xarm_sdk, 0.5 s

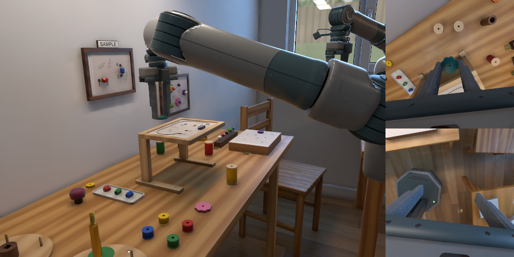R 363 -341 247, 0 0 -100, 0 -100 0, 128. L 727 254 180, 0 0 -100, -9 -100 0, 40. Base. Camera -62 858 380, 70 -67 -25, -70 -72 -3
right.set_servo_cartesian([363.2, -340.6, 246.7, 180.0, 0.1, 0.0])
right.set_gripper_position(850)
left.set_servo_cartesian([727.3, 254.2, 179.7, 179.9, -0.1, -5.1])
left.set_gripper_position(263)
base.move(0.0, 0.0, 0.0)

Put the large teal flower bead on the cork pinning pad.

right.set_servo_cartesian([363.2, -341.0, 246.6, 180.0, 0.0, 0.0])
left.set_servo_cartesian([680.1, 125.3, 184.3, 179.9, 0.0, -5.2])
left.set_gripper_position(198)
base.move(-0.2, 0.1, 0.0)
